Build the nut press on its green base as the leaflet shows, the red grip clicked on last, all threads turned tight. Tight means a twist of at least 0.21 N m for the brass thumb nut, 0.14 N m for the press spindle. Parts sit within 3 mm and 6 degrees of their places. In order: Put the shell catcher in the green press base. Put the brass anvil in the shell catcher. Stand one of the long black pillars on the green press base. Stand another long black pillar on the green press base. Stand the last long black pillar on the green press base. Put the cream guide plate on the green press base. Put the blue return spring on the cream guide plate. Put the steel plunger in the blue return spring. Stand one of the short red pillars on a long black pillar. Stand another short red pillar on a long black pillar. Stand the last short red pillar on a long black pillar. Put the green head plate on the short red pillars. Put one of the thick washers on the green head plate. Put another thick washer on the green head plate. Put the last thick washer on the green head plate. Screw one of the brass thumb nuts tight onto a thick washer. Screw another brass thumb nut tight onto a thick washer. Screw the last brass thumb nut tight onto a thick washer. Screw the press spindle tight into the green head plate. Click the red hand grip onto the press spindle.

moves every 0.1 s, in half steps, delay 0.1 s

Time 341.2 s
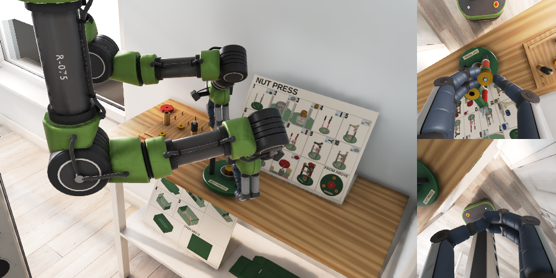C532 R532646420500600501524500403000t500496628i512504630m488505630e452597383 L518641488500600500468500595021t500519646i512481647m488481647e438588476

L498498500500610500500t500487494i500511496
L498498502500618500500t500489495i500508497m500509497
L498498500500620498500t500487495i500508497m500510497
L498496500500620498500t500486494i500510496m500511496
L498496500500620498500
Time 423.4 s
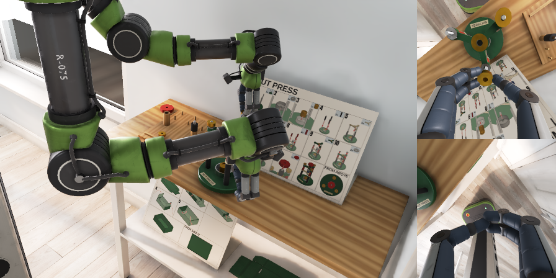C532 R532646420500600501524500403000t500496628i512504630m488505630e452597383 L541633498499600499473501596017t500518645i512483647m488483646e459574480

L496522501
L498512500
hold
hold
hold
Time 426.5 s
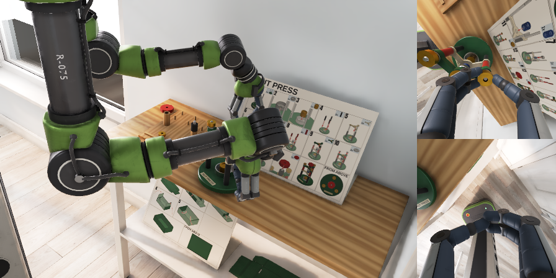C532 R532646420500600501524500403000t500496628i512504630m488505630e452597383 L541640498500600500596500528017t500518645i512484647m488484646e438588483

L498498500500502500500t500489496i500509496m500508497
hold
Li500509497
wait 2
L498498502500494500500t500491497i500508497m500507497
L498498502500482500500t500496499i500503499m500503499
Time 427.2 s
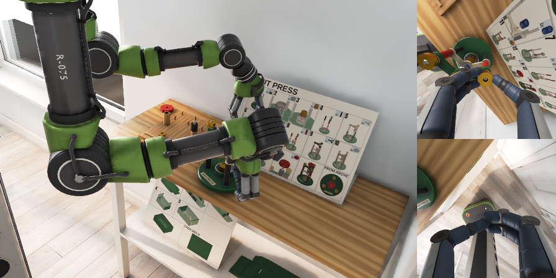C532 R532646420500600500524500403000t500496628i512504630m488505630e452597383 L541640498500600500596500527017t500518645i512484647m488483646e438588483

L496498501500446500500t500501500i500499500m500499500
L496498501500410500500t500502500i500498500m500498500
L496498501500382500500t500503500i500497500m500497500
L498498502500370500500i500497500
L498498500502364498500
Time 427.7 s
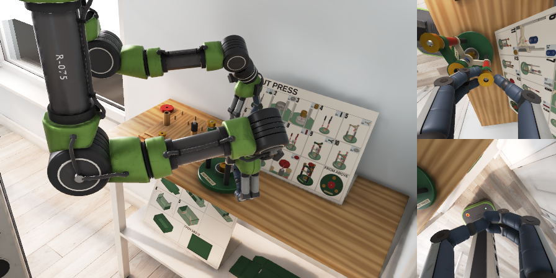C532 R532646420500600500524500403000t500496628i512504630m488505630e452597383 L541640498499600499577501564023t500521646i512482647m488481646e441586482

L498496500502364498500t500501500
L498496500502364500500i500498500
L498496502502364500500m500499500
L498496502502364500500
L496498501502364500500
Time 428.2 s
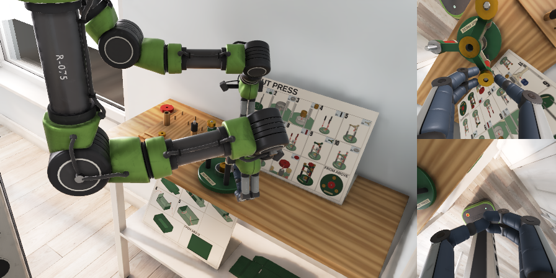C532 R532646420500600500524500403000t500496628i512504630m488505630e452597383 L541640498500600499482501598027t500522645i512478647m488479646e459574480

L496496501500364500500
L495496503500372502500
L493494503500406502500
hold
hold
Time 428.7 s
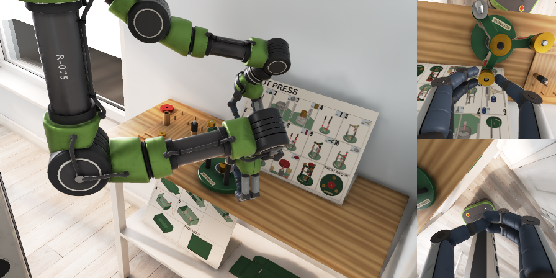C532 R532646420500600500524500403000t500496628i512504630m488505630e452597383 L541640498500600500414500551027t500523645i512478647m488479646e473560484

hold
L496498499
hold
hold
L498498500500502500500t500495500i500505500m500505500
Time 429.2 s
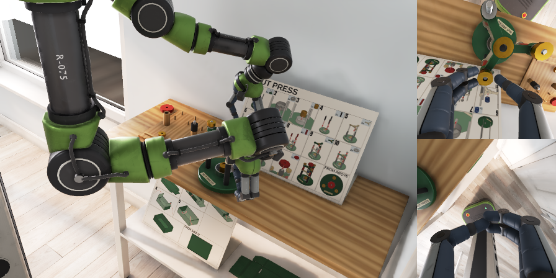C532 R532646419500600501524500403000t500496628i512504630m488505630e452597383 L541640498500600500412500547027t500523645i512478647m488479646e473559484

L498498502500504500500
L496498501500508500500t500495500i500505500
L496498501500516500500t500501500i500506500m500505500
L496498499500550498500t500497499i500503499m500502500
L498498500500588498500t500490496i500507497m500506498
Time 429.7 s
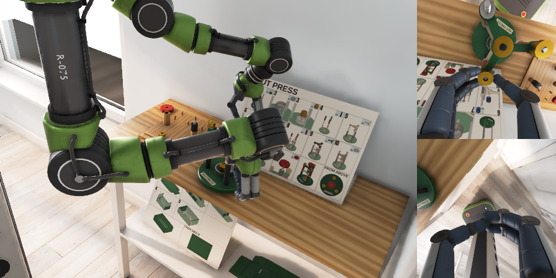C532 R532646420500600501524500403000t500496628i512504630m488505630e452597383 L541640498500600500415500553021t500520646i512482647m488483647e472561483

L496500501500618500500t500483493i500511495m500509496
L496498501502632500500t500482493i500511496m500510496
L498496502502636500500i500511496m500510496
L498496502502636498500t500484494i500512496
L498496502502636498500
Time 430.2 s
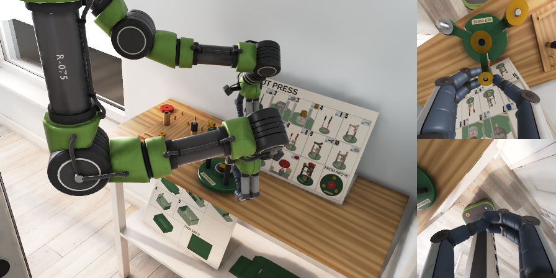C532 R532646420500600500524500403000t500496628i512504630m488505630e452597383 L541640498500600499473501596017t500518645i512483646m488484646e460574480

L496496499500636498500m500511496
L496496499500636498500
L496496499500636498500
L496496499500636498500
L498496500501630496500
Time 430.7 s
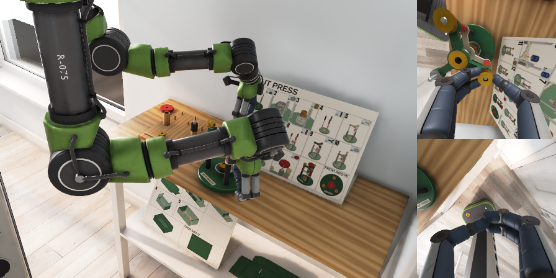C532 R532646420500600501524500403000t500496628i512504630m488505630e452597383 L541640498499600499564501577017t500518645i512484646m488484646e444585481

L498496502501594496500
hold
hold
hold
hold
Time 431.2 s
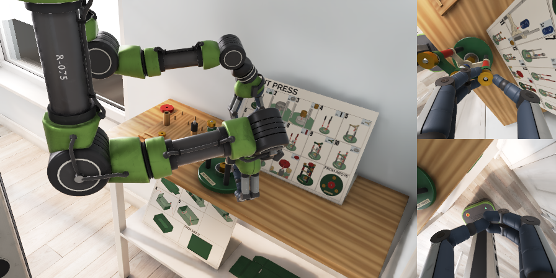C532 R532646419500600501524501403000t500496628i512504630m488505630e452597383 L541640498500600501596500527017t500518645i512484647m488484646e438588483

hold
hold
L497496504498494500500t500488496i500509497m500509497
L497496504498482500500t500495499i500504499m500503499
L495498503498446500500t500501500i500499500m500499500
L495498503498408500500t500502500i500498500m500498500
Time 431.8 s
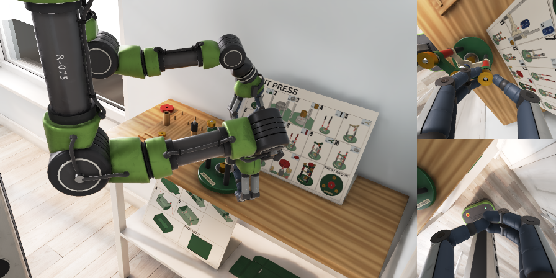C532 R532646419500600501524501403000t500496628i512504630m488505630e452597383 L541640498500600500596500530018t500518645i512483647m488484646e438588483

L496498501500380500500t500503500i500496500m500498500
L498498502500368500500m500498500
L500498500502364500500t500501499
L500496502502364498500
L500496500502364498500t500500499
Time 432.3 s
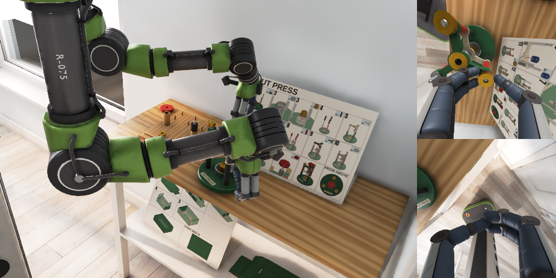C532 R532646420500600500524500403000t500496628i512504630m488505630e452597383 L541640498499600499539501592025t500522645i512479647m488480647e449582480

L498496502502364500500i500499499m500499499
L496496501502364500500t500500501i500499500m500499500
L496496501502364502500t500501501
L496496501502364502500m500499500
L496496501500372502500m500499500
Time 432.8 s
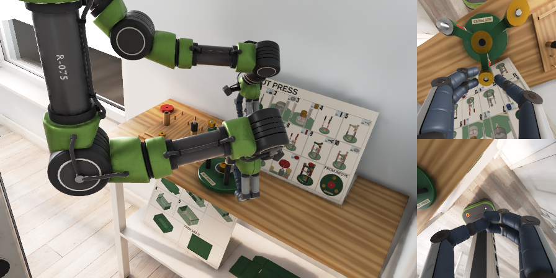C532 R532646420500600500524500403000t500496628i512504630m488505630e452597383 L541640498500600500446501584027t500522645i512478647m488479647e467567481

L494496501500408500500
L493496503500448500500
hold
L494496501
L494498499500500500500
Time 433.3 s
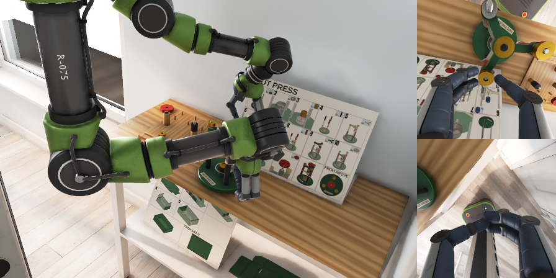C532 R532646420500600500524500403000t500496628i512504630m488505630e452597383 L541640498500600500412500547028t500523645i512478647m488478646e473559484

L496498499
Lt500495500i500506500m500505500
L498498502500504500500
L498498502500506500500t500495500i500506500
L496498501500508500500t500499500i500501500m500505500
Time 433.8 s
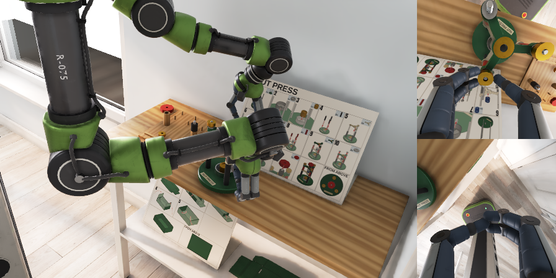C532 R532646419500600501524500403000t500496628i512504630m488505630e452597383 L541640498500600500412500548022t500520646i512481647m488481647e473559484

L496498501500528500500t500495498i500505498m500503499
L496498501500566500500t500488495i500509496m500507497
L498498500500602500500t500487495i500511496m500508497
L498498502500626498500t500489496i500509497
L498496502500634498500t500488496i500509497
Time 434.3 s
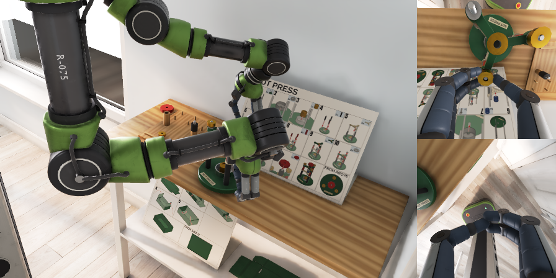C532 R532646420500600500524500403000t500496628i512504630m488505630e452597383 L541640498500600499437500578018t500518645i512483646m488483646e465569481

L498496502500636498500t500487495i500511496m500508497
L498496502502636500500t500485494i500512496m500509497
L498498500502636498500m500510496
L496496499502636498500i500513495
L496496499500636498500
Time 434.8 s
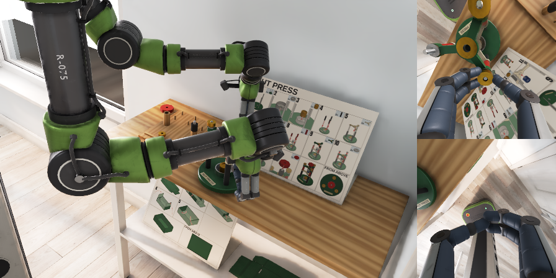C532 R532646420500600501524500403000t500496628i512504630m488505630e452597383 L541640498499600499519501598017t500518645i512483646m488484646e452580480

L496496499500634498500
L496496499500634498500
L498496502501616496500
L498496502501576496500
hold
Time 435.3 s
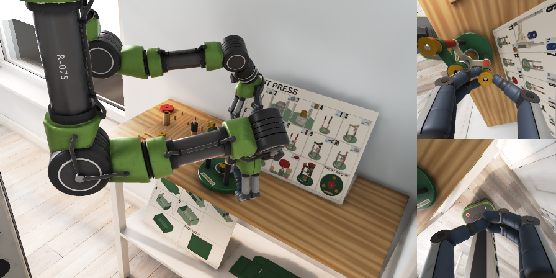C532 R532646420500600501524500403000t500496628i512504630m488505630e452597383 L542640498499600500591501542017t500518645i512484646m488484646e439587482

hold
hold
hold
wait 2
L498496502500494502500t500493497i500506498m500505498
L498496502500482502500t500499500i500501500m500501500
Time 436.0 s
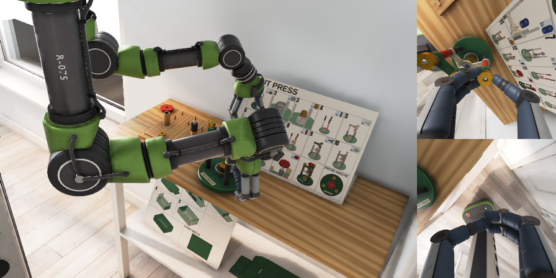C532 R532646419500600501524500403000t500496628i512504630m488505630e452597383 L542640498501600500596499527017t500518645i512483646m488483646e438588483

L496498501500446502500t500502500i500499500m500499500
L495498503498408500500t500503500i500498500m500498500
L496500501500380500500t500503500i500497500m500498500
L498498502500368500500
L498498500502366500500m500499500
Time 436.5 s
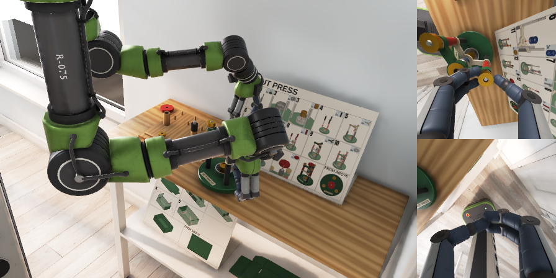C532 R532646420500600500524500403000t500496628i512504630m488505630e452597383 L541640498500600499577501564023t500521645i512481647m488481646e441586482

L498496502502364498500i500499500
L498498502502364500500
L498496502502364500500i500499500m500499500
L496496501502364500500t500501500
L496496499502364500500
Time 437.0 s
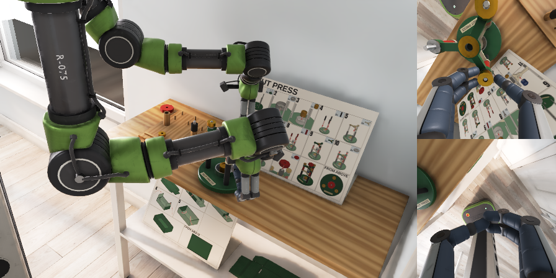C532 R532646420500600500524500403000t500496628i512504630m488505630e452597383 L541641498500600499492501600025t500522645i512479647m488480646e456577480

L496496501502364500500m500499500
L496496501500372502500
L493496503500408502500
L493496503500448502500
hold
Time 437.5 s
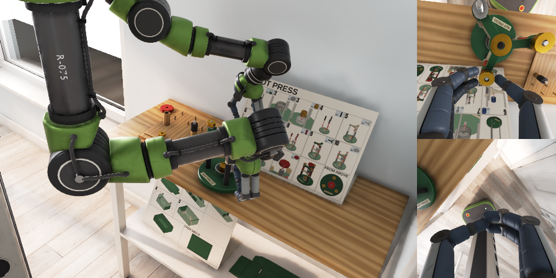C532 R532646420500600501524500403000t500496628i512504630m488505630e452597383 L541640498500600500416500555027t500523645i512479647m488478647e472560483

hold
L496496499
hold
Lt500496500i500506499m500505500
L496498499500504500500
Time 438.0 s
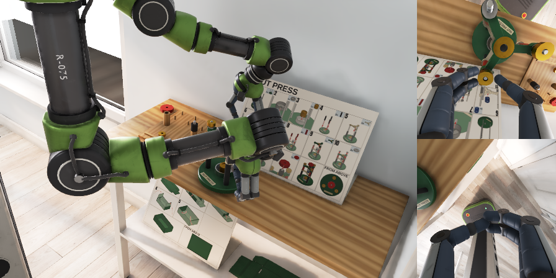C532 R532646419500600501524500403000t500496628i512504630m488505630e452597383 L541640498500600500412500547027t500523645i512479647m488478647e474558484

L496498499500506500500t500496500i500506500m500505500
L496498501500508498500t500501500i500499500m500505500
L496498501500526498500t500498499i500502499m500502499
L496498501500562498500t500491497i500506498m500506498
L496500501500600500500t500488496i500509497m500507497
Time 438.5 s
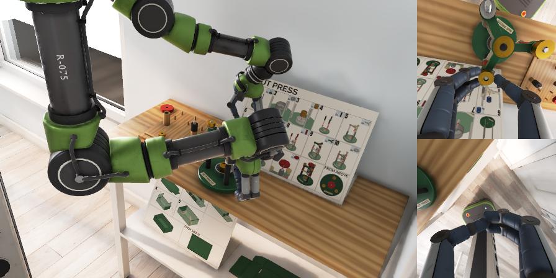C532 R532646420500600501524500403000t500496628i512504630m488505630e452597383 L541640498500600500414500552021t500521645i512482647m488483647e473560483

L496498501500624500500
L498498502502632500500t500488496i500509497m500508497
L498498502502634500500t500487495i500510496m500509496
L498498502502636500500t500486494i500512496m500510496
L496498501502636498500
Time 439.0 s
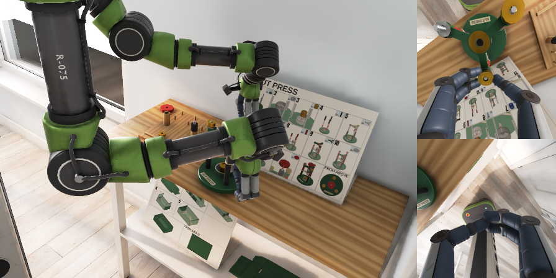C532 R532646420500600501524500403000t500496628i512504630m488505630e452597383 L541640498500600499478501598018t500518645i512483646m488484646e459575480

L496496501500636498500
L496496499500636498500
L496496501500636498500
L496498499500636498500
L498496502501620496500
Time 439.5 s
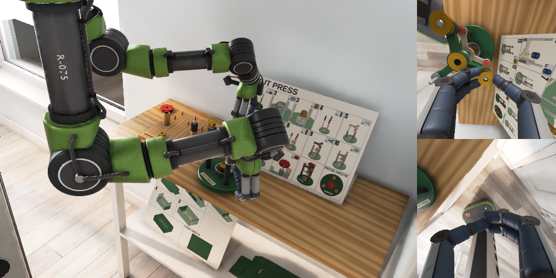C532 R532646420500600501524500403000t500496628i512504630m488505630e452597383 L541640498499600499568501573017t500518644i512484646m488484646e443586481

L498496502501580496500
hold
hold
hold
hold
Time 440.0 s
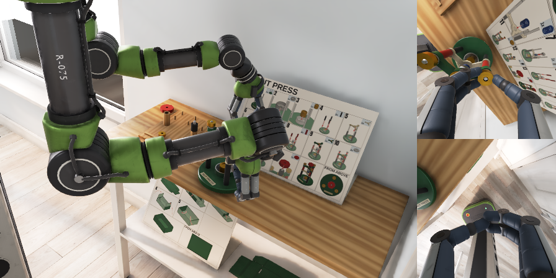C532 R532646419500600501524501403000t500496628i512504630m488505630e452597383 L541640498501600501596499527017t500518644i512484646m488484646e438588483

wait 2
L497496504498494502500t500493498i500506498m500505498
L497498504498482502500t500499500i500501500m500501500
L497498504498446502500t500502500i500498500m500499500
L495498503500408502500t500503500i500497500m500498500
L496500501500380500500
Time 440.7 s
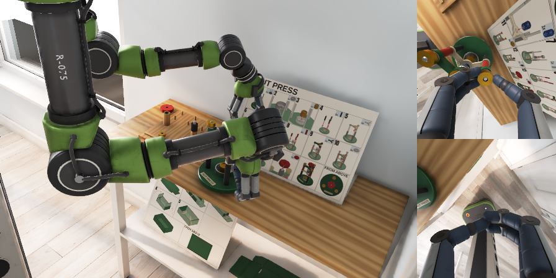C532 R532646419500600501524500403000t500496628i512504630m488505630e452597383 L541640498500600500593500536020t500519645i512483647m488482647e439588483

L498498500502368500500
L498498500502364498500
L498496502502362498500
L498496502502362500500t500498500
L498496502502364500500t500499500i500499500m500499500
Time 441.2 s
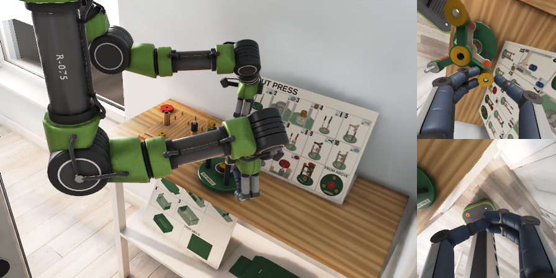C532 R532646420500600500524500403000t500496628i512504630m488505630e452597383 L541641498500600499520501598024t500522645i512480647m488480646e452580480

L498496502502364500500t500500501i500498500
L496498501500364500500t500501500
L496496501500364500500i500499500m500499500
L494496501500372502500
L494494501502408502500
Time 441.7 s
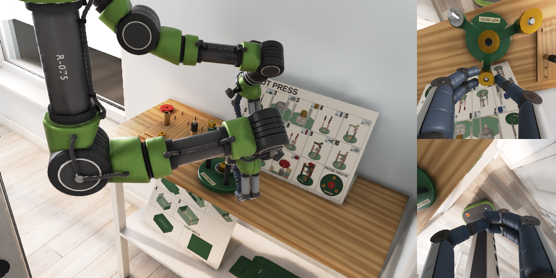C532 R532646420500600500524500403000t500496628i512504630m488505630e452597383 L541641498501600499438501578026t500522645i512478647m488479646e466568481

hold
hold
Lt500501501m500499500
L496498501500498500500
hold
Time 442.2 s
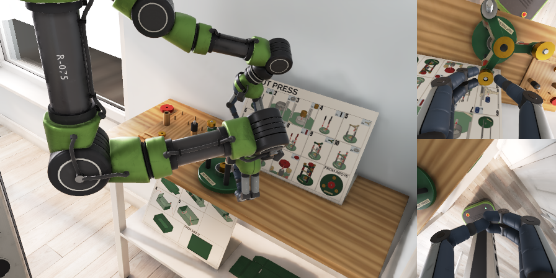C532 R532646420500600501524500403000t500496628i512504630m488505630e452597383 L541640498500600500412500548026t500522645i512478647m488479646e473559484

hold
hold
L496498499498502500500t500494500i500505500m500505500
L496498499498506500500
L496498499500508500500t500494500i500505500
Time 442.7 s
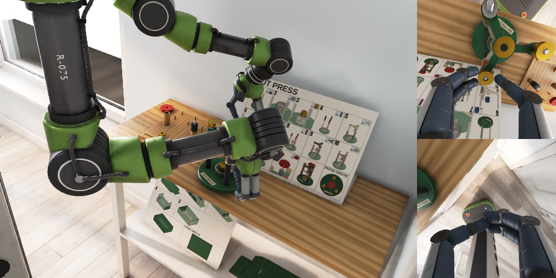C532 R532646420500600501524500403000t500496628i512504630m488505630e452597383 L541640498500600500412500547026t500522646i512479647m488479646e474558484

L496498501500516498500t500499500i500502500m500505500
L496498499500550498500t500495498i500503499m500503499
L498498502500588498500t500489495i500508497m500507497
L498498502500618500500t500484493i500511496m500509496
L498498502500632500500t500483493i500511496m500510496
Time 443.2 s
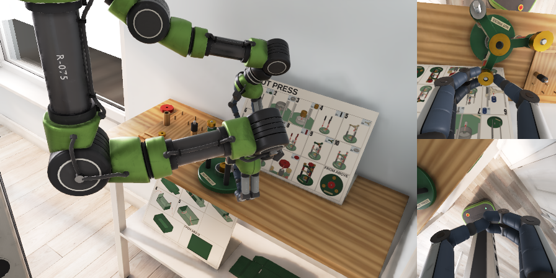C532 R532646420500600501524500403000t500496628i512504630m488505630e452597383 L541641498500600500431501573018t500518645i512483646m488483646e467567481

L498496500502636500500i500512495m500510496
L498496500502636498500i500512496
L498496500502636498500
L498496500500636498500
L496496499500636498500
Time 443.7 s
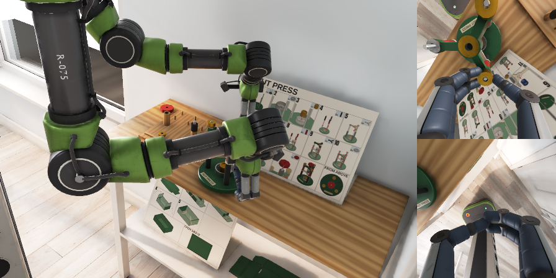C532 R532646420500600500524500403000t500496628i512504630m488505630e452597383 L541641498499600499511501599017t500518645i512483646m488484646e453579480

L496496499500636498500
L496496499500636498500
L498496500501630496500
L498496502501594496500
hold
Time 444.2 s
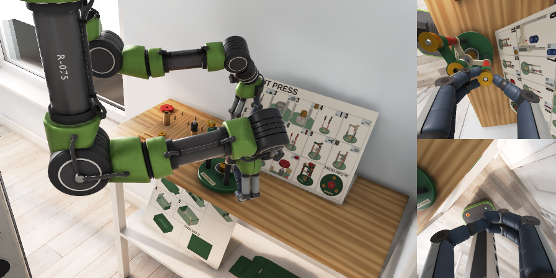C532 R532646420500600501524500403000t500496628i512504630m488505630e452597383 L542641498498600500588502548017t500518645i512484646m488484646e440587482

hold
L498496502
hold
L498496502498500500500
hold
hold
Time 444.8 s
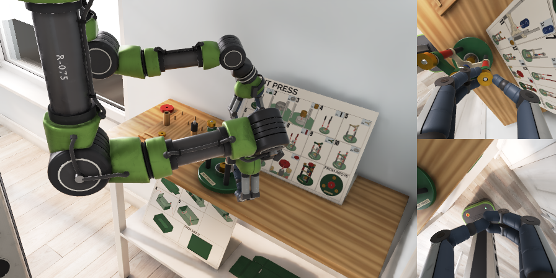C532 R532646419500600501524500403000t500496628i512504630m488505630e452597383 L542641498500600501596500527017t500517645i512483646m488483646e438588483

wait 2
L496496501498494500500t500489496i500508497m500508498
L495496503498482500500t500497499i500502499m500502499
L495498503498446500500t500501500i500499500m500499500
L495498503500408500500t500502500i500498500m500498500
L496498501500380500500t500503500i500497500m500497500
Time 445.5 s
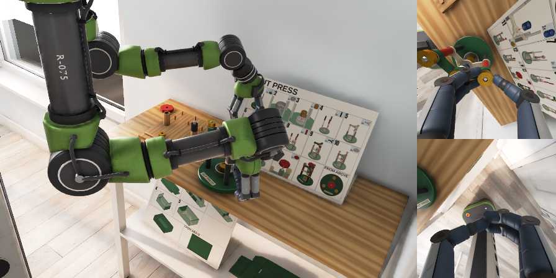C532 R532646420500600501524500403000t500496628i512504630m488505630e452597383 L541641498500600500593500536019t500519645i512483646m488482646e439588483

L498498502500368500500i500497500
L498498500502364498500m500499500
L500498500502364498500
L498496500502364500500i500499500
L498496502502364500500t500501500i500499500m500499500
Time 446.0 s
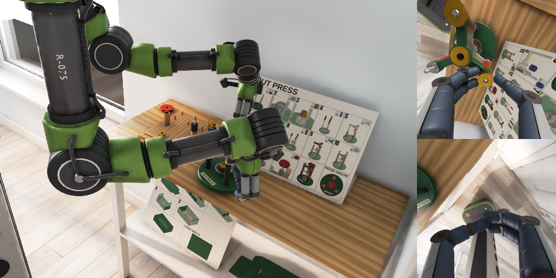C532 R532646420500600500524500403000t500496628i512504630m488505630e452597383 L541641498500600499530501595025t500522645i512480647m488479646e449582480

L496496501502364500500
L496496501502364500500
L496496501500364502500
L495496503500372502500
L493496503500408502500
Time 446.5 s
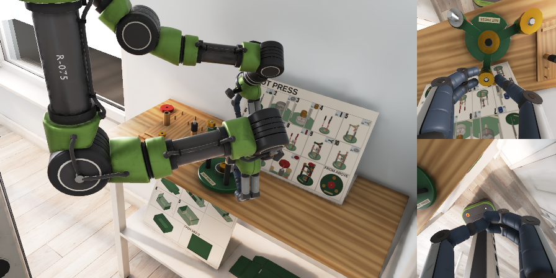C532 R532646420500600500524500403000t500496628i512504630m488505630e452597383 L541641498501600500438501579027t500522645i512479647m488479646e466567481

L494496501502448502500
L494496501
hold
hold
hold
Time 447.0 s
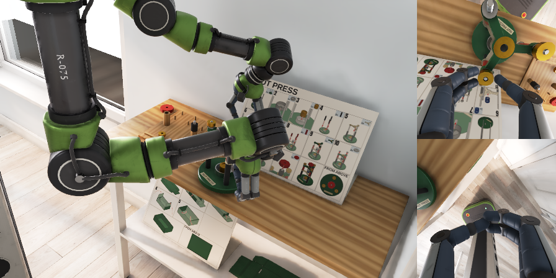C532 R532646420500600501524500403000t500496628i512504630m488505630e452597383 L541641498499600500412499547027t500523645i512479647m488478646e474558484

L496498499500502498500t500495500i500505500m500505500
L498498500500506498500
L496498499500508500500i500505500
L498498502500516500500t500501500i500502500m500499500
L498498502498550500500t500494498i500504499m500504499
